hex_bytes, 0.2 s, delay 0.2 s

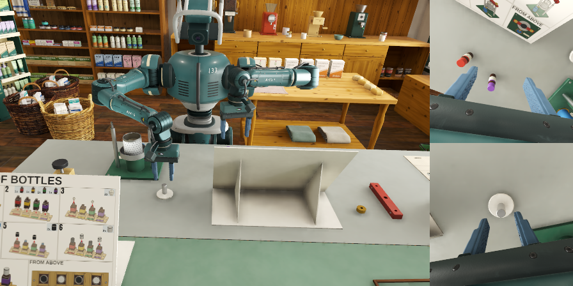R -161 607 869, 0 100 1, -100 0 2, 44. L 88 490 982, 0 100 -1, -97 0 -23, 79. Base. Camera 688, 1 47 88, 100 -3 0

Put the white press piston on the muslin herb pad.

80080080080080080099F800800800800800800475800800800
